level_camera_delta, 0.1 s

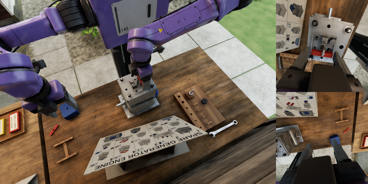R -267 420 158, -1 100 1, -90 -1 -44, 60. L -3 501 318, 0 100 0, -42 0 91, 71. Base. Camera 1539, -3 89 46, 100 4 0

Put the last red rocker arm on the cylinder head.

R463537498502488505500 L500485501500500500505 B500500500
